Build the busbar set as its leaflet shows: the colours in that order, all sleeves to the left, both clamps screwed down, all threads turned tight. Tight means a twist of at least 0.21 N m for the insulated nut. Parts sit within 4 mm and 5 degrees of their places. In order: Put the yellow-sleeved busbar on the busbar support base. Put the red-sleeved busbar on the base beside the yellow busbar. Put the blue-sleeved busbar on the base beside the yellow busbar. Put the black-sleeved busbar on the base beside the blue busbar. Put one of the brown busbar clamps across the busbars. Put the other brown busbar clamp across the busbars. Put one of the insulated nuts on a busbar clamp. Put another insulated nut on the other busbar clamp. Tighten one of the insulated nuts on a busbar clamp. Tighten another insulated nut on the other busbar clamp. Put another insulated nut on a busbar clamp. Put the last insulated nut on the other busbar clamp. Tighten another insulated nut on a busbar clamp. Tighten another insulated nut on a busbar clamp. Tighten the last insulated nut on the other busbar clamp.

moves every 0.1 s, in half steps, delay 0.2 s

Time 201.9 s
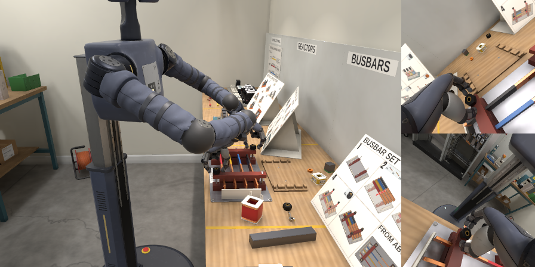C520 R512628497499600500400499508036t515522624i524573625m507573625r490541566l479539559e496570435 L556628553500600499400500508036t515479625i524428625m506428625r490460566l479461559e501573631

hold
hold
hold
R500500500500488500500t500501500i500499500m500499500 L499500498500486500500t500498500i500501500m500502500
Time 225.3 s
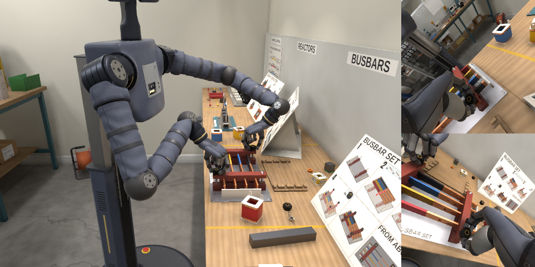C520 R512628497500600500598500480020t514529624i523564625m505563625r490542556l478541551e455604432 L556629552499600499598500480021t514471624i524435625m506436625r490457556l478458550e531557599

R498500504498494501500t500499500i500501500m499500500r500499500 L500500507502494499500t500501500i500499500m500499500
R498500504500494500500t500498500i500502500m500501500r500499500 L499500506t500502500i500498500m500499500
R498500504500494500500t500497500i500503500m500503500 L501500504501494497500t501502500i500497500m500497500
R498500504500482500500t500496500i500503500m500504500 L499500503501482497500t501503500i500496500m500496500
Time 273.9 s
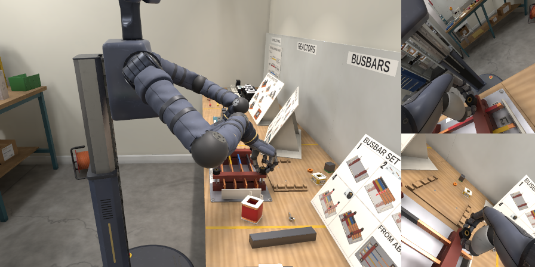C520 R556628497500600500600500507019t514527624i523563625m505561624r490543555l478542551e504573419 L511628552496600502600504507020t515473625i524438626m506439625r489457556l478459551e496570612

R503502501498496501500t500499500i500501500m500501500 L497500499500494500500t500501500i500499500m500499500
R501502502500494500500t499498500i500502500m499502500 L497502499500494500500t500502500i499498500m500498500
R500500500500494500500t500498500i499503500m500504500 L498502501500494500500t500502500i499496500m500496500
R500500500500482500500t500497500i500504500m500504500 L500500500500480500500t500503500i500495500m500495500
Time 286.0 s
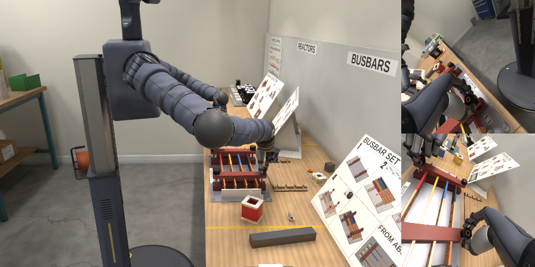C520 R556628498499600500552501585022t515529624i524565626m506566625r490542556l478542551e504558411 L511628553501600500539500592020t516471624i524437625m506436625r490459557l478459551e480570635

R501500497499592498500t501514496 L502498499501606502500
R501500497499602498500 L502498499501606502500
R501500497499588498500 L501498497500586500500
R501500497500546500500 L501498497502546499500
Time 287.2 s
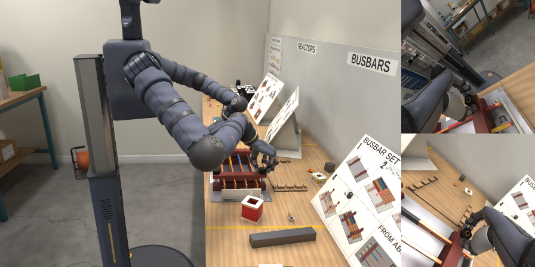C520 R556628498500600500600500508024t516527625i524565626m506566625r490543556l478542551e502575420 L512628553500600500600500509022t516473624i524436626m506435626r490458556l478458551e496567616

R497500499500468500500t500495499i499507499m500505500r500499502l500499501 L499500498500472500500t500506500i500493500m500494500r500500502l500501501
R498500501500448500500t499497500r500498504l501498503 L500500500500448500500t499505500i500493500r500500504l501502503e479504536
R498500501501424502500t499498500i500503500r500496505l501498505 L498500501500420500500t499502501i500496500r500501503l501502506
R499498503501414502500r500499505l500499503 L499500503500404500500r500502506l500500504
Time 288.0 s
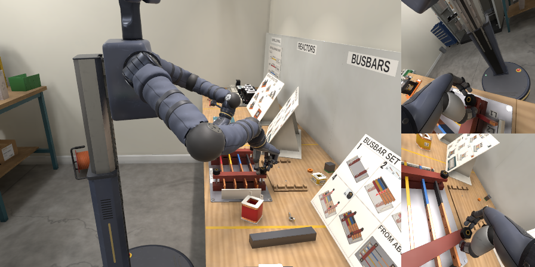C520 R556628498500600499565501576036t515521624i524573626m506572625r490541563l478539556e502562412 L512628553500600500556500583036t515478625i524427625m506428626r490460564l478460557e480570635

R500500500500434500500l501500502 L499500498499406498500
R500500500501426502500r500500502 L498500501499410498500l500501501
R501500502503416501500 L500500500500412500500
R499498503503408501500l500500501 L499500498498410501500
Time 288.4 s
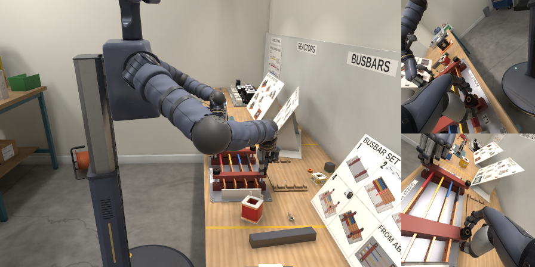C520 R556628497500600499526501597036t515521624i524573626m506572625r490541565l478539558e505560413 L512628553500600500494500600036t515478625i524427625m507427626r490460566l478460558e471571643

R499500503500404500500 L500502500500406500500l501500500
R500500500500402500500 L500500500500402500500
R500500500500402500500e553502575 L502500499500398500500
R498500501500402500500 L502500499502396499500
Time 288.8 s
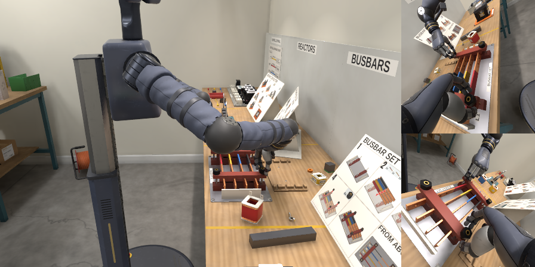C520 R556628498500600500451500587036t515521624i524573626m506572625r490541566l479539559e516565428 L511628553500600500426500567036t515478625i524427625m507427626r490460566l479461559e458584641

R500500500497402499500 L500500500503398501500
R500500500497402499500 L500500500503412501500
R502500499497402499500e534486564 L500502500503448501500
R500500500497416499500 L497502499503480501500
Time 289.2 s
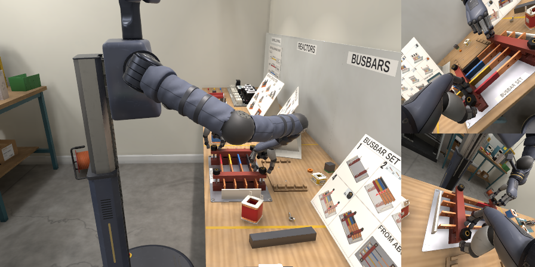C520 R556628498499600501405499531036t515521624i524573626m506572625r490541566l479539559e526565444 L512628553500600499400500497036t515478625i524427625m507427626r490460566l479461559e456600623

R500500500499452498500e515486526
R500500500500482500500
R501500497
hold
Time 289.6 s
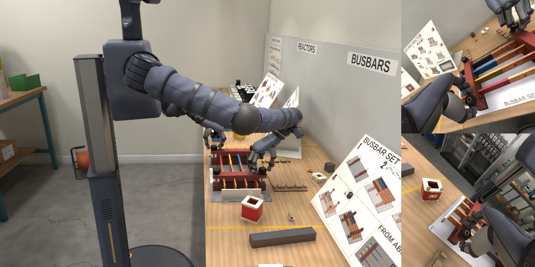C520 R556628498499600500401500483036t515521624i524573626m506572625r490541566l479539559e529562450 L512628553501600499402500481036t515478625i524427625m507427626r490460566l479461559e456602620

hold
hold
hold
hold
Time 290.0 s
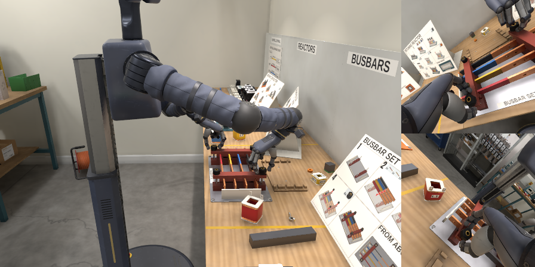C520 R556628498499600500402499482036t515521624i524573626m506572625r490541566l479539559e529562451 L512628553500600500402500481036t515478625i524427625m507427626r490460566l479461559e456602620

R498500501
hold
hold
R500500500499512498500t500503500i500496499m500498500 L500500500500492500500t500497500i500502500m500503500
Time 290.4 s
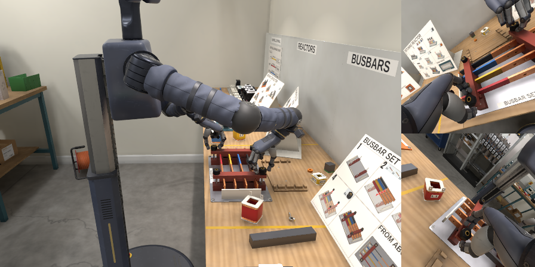C520 R556628498499600500402499482036t515521624i524573626m506572625r490541566l479539559e529562451 L512628553500600500402500481036t515478625i524427625m507427626r490460566l479461559e456602620

R498500501499522498500t500505500i500493499m500495500 L500500500500484500500t500494500i500504500m500506500
R499500498500516500500t500505500i500494500 L499500498500488500500i500504501
Rt500504500i500496500m500495500 Lt500495499i500504500m500506499
Rt500504500i500496500m500495500 Lt500495500i500505500m500506500
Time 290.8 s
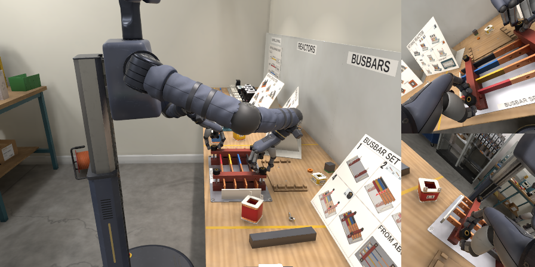C520 R555628498500600500400500491028t515525624i524568625m506569625r490541566l479539559e529562450 L512628553500600500403500474028t515474625i524430625m507431626r490460566l479461559e456603618

Rt500499500i500495500m500495500 Lt499500500i500506500m500501500
Rt500503499i500498499m500499499 Lt500499500i500501500m500502499
R500500500500504500500t501511498i499496499m500496498r500500497l500500498 L500500500500504500500t500492498i499503499m499505498r500500499
R501500502500522500500t501518495i499494498m500494497 L500500500500522500500t501485496i499506498m499508497r500500497l500500497
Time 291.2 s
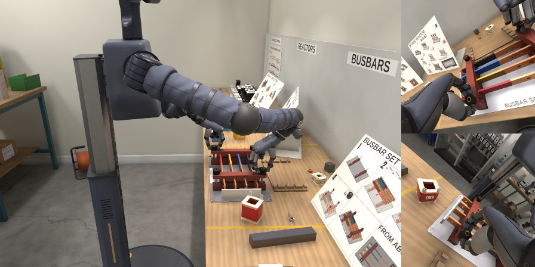C520 R555628498500600500400500492024t515525625i524564626m506565626r490541566l479539559e529562449 L512628553500600500404500474024t515473625i524434626m507433626r490460566l479461559e456603617

R501500502500546500500t502518495i499493498m499493497r500500497l501500497 L500500500500546500500t502482494i499508497m499509496e501470552
R498500501500574500500t502517495i499491497m499491497r500500497e479502451 L500500500500574500500t501483495r500500497
R498500501500596500500r500500497l501501498 L501500502500594500500t500483495i499508498m500509497r500500497l501499498
R497500499500606500500t502515496i498492498r500500497l501501498 L501500502498604501500r500500497l501499498
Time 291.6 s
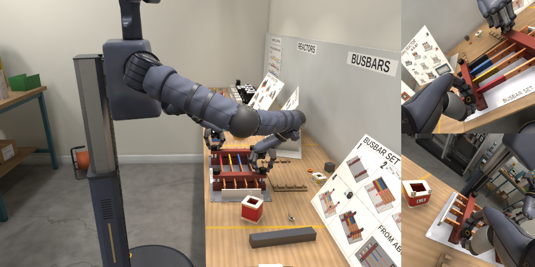C520 R556628498500600500402500517022t515528624i524564625m506565625r490541563l479539557e527563446 L512628552500600500400500499020t517470624i524436625m506435625r490460563l479461557e456600623

R499500498502608499500t503517495i498492498r500500497l500500498 L499500503498606501500t498483495r500500497l501499498
R499500498502604499500t504518495m500494498l500500498e446492416 L499500503497600499500r500500497l500500498
R497500499500600500500r500501497l500500498 L501500502497594499500
R497500499500596500500t505517495l500501498 L501500502498588501500t498483495i499506498r499499498l500500498
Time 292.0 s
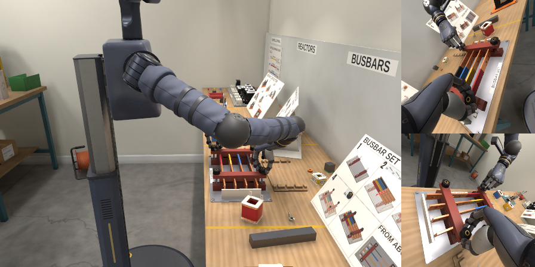C520 R556628498500600499452500587020t513528624i524564625m506563625r490541559l479540554e516563426 L511628552500600501434499575020t517470624i524436625m506436625r491460560l479460554e461580643

R497500499502592499500 L503500501498582501500
R497500499502586499500r499501498l500501499 L503500501500584500500
R496500501500576500500 L503500501499590498500t497483495r500499499l500499499
R496500501500572500500e472506480 L502500499498598501500
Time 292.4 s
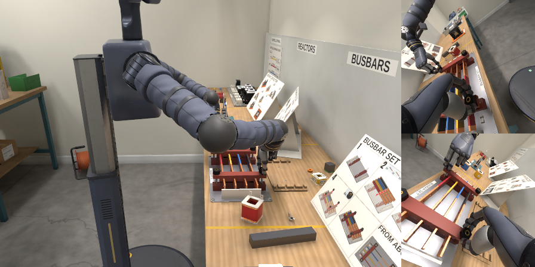C520 R556628498499600500519501598020t513529624i524564625m506564625r490542557l478541552e506560414 L511628553500600501493499600020t517470624i524436625m506435625r490459558l479460552e471570643

R496500501500572500500 L502500499498604501500
R497500502499574498500e472540497 L502500499500606500500r500499499
R497500502499582498500e473564513 L501500497500608500500
R497500502500594500500 L501498497500608500500
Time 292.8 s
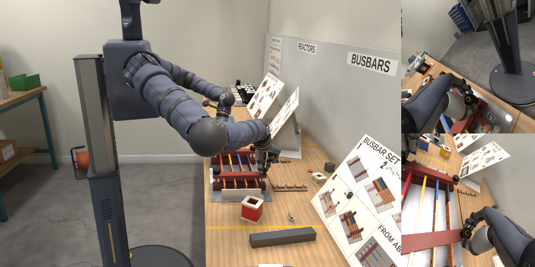C520 R556628498499600500568501573020t513529624i524564625m506564625r490542556l478541551e501564412 L512628553500600500564500577020t517470624i524436625m506435625r490458557l478459551e485568632

R497500502499604498500 L501498497500608500500
R497498502499588498500 L501498497501588502500t496483495r500499499
R497498502499546498500 L499498498501546502500e524486464
Rt506516495i498490497m500493497r500501500
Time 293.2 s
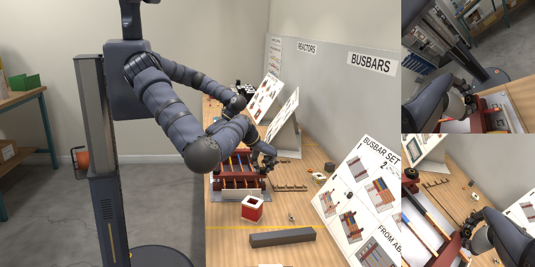C520 R556628498500600500598500518020t513529624i524564625m506564625r490542556l478541551e499575417 L512628553500600499598500519020t517470624i524436625m506435625r490458556l478459551e494566620

hold
L498498497
Rt503509498i499495499m500496499 Lt498491497i499503499m500505498
R497498502500496500500t500501500i500499500m500499500 L498498497500496500500t500499500i500501500m500501500
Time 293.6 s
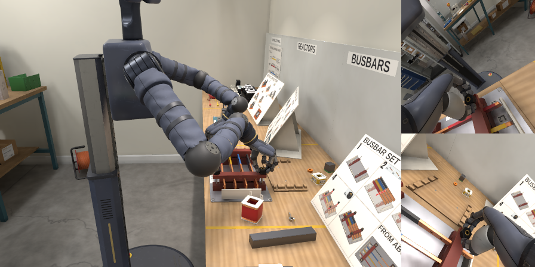C520 R556628498500600500600500506020t514529624i524564625m506564625r490543556l478541551e499580421 L512628553500600499600500507020t516470624i524436625m506435626r490457556l478459551e497564615

R497498502500494500500t500499500i500501500m500501500r500499500 L498498497500494500500t500501500i500499500m500499500
R498500501500494500500t500498500i500502500m500503500 L498500497500494500500t500502500i500497500m500497500
R498500501498486501500t500497500i500503500m500504500 L499500498500488500500t499503500i500496500m500496500
R498500501498470501500t500494500i500506500m500506500r500500502l500499501 L499500498500472500500t499506500i500493500m500494500r500501502l500501502
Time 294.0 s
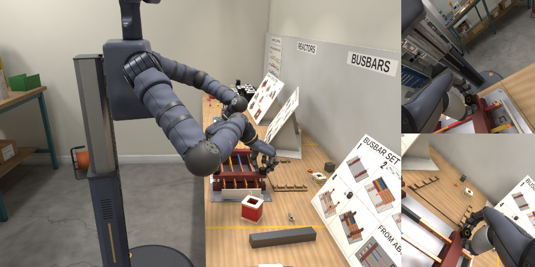C520 R556628498500600500600500509024t514527624i524566626m505566625r490542556l478541551e499579420 L512628553500600499599500510024t517473625i524434625m506433626r490457556l478459551e497565616

R498500501500446500500t501495500m501506500r500499502 L500500500500448500500t499506500r500502504l500501503
R498500501500420500500r500499506l501498505 L498500501500422500500t499504499i499497500r500501503
R500500500500410500500m501501500r500499504l501499504e510434464 L498500501500408500500r500501506l501501505e449510568
R502498499501416502500 L499500503500406500500t499500500
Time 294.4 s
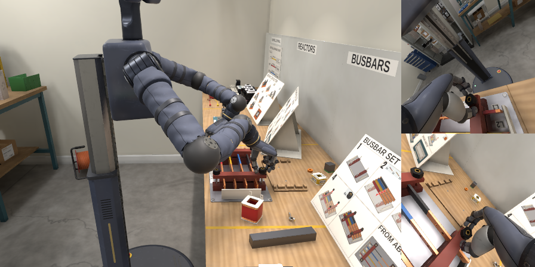C520 R555628498499600499592501539035t514522624i524572626m506572625r490541558l478540552e498575417 L512628552500600500592500539036t516478625i524428625m506428626r490459559l478460553e494566620

R502496499503422501500r500500502l500500502 L501500502500406500500r500501505l500501504
R502498499502426499500r500500502 L498500501500404500500l500500502
R502500499502428499500r500500502l500500502 L498500501500404500500r500500502l500500502
R500500500501424502500r500500502 L500500500499412498500e448498545
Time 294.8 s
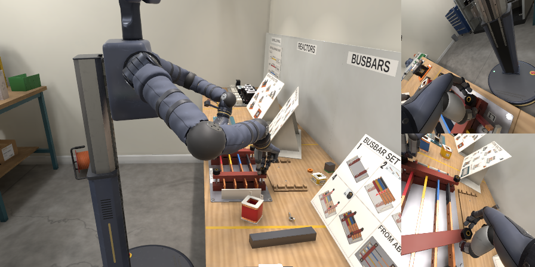C520 R556628498500600499545501589036t515521624i524572626m507573625r490541563l478539557e502562412 L512628553500600500534500594037t515479624i523428625m506427626r490460565l478461559e479569638

R500498500500418500500r500500502l500500502 L500500500499418498500
R501498502500408500500 L500500500500418500500
R500500500501400502500 L497500499498418501500
R500500500501396502500l501500500 L500500500500414500500
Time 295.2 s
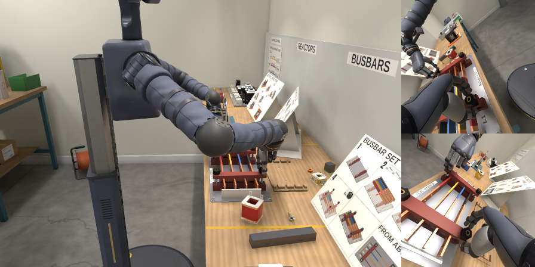C520 R556628498500600499484501599036t515521624i524572626m507573625r490541566l478539559e509565419 L512628553500600500470500596036t515479625i523428625m506427626r490460566l479461560e468570645

R499500503500394500500 L500500500500408500500
R499500503500394500500e558492582 L502500499500402500500
R500500500499394498500 L502500499502398499500
R501500497497392499500 L502500499502396499500
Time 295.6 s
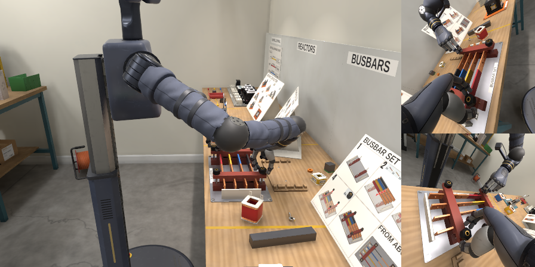C520 R555628498499600501418499558036t515521624i524572626m507573625r490541566l479539559e521566436 L511628553499600499417500555036t515479625i523428625m506427626r490460566l479461560e460583641

R499500498497392499500e539482572 L500500500502396499500
R502500499497418499500e528474549 L500500500503422501500
R502500499497458499500 L500500500501460502500
Re508486509 L500502500501486502500
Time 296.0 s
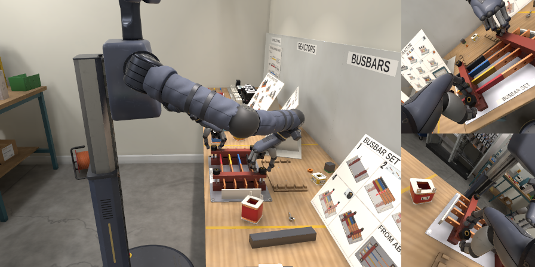C520 R555628498500600501400500493036t515521624i524572626m507573625r490541566l479539559e528564448 L512628552501600499400501492036t515479625i523428625m506427626r490460566l479461560e458596627

R500500500500498500500
hold
hold
R500500500500492500500t500505500i500493500m500495500 L497500499501492502500t500495500i500504500m500506499
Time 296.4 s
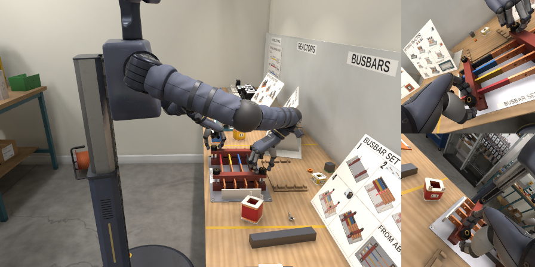C520 R556628498499600500402499482036t515521624i524572626m507573625r490541566l479539559e530560451 L512628553500600499402500481036t515479625i523428625m506427626r490460566l479461560e458600622

R500500500500488500500 L497500499500486500500
R500500500499492498500i500493499m500494499 L500500500500490500500t500495500i500504500m501505500
Rt500504500i500493499m500494499 Lt500495500i500504500m501504500
Ri500498500m500495500 L500500500t500495500i500504500m500499500
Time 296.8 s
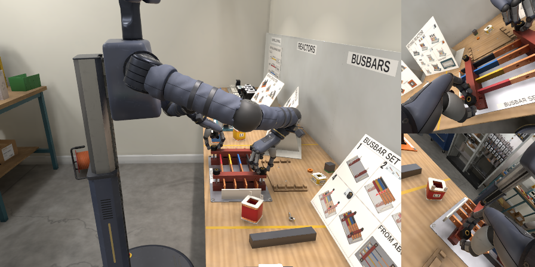C520 R556628498500600500403500476026t515526624i524566626m507567625r490541566l479539559e530560452 L512628553500600499403500474027t515474625i523431625m506433625r490460566l479461560e458601619

R500498500500500500500t501500500m499500500 Lt500500499i500504500
Rt501506499i499496499m499498499r500500499l500500499 Lt500495498i500502499m500504498l500500499
R501500502500504500500t501513496i498492497m500495497r500500497l500500497 L500500500500502500500t501488497i499505499m500508498r500500497l500500497
R501500502500522500500t501517495i498491497m500493497 L500500500500522500500t502482495i499507497m500509497l501500497
R500500500500544500500t501515496i498491497m500493497r500500497l501500497 L500500500500546500500r500500497
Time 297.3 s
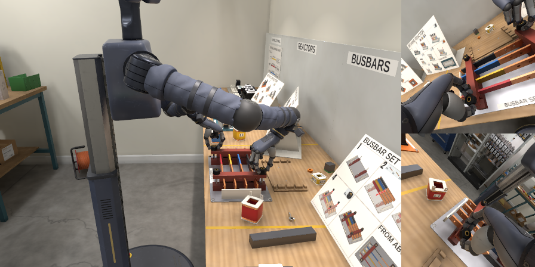C520 R556628498500600500403500476023t515527624i524565626m506566625r490541565l479539559e530560451 L512628553500600499403500474024t515472624i524433625m506434625r490460566l478461559e458601619

R500500500500572500500t502515496i499490497m500491497r500500497 L500500500500574500500i499508498r500500497l501499498e501448577
R498500501500592500500t502510498i499492498m500494498l501501498 L500500500500596500500l501499498
R500500500502600499500r500500497l500501498 L500500500499606498500t500484495r500500497l500500498
R499500498502602499500t503513497l500500498e458502420 L499500498497606499500m499507498r500500497l500500498
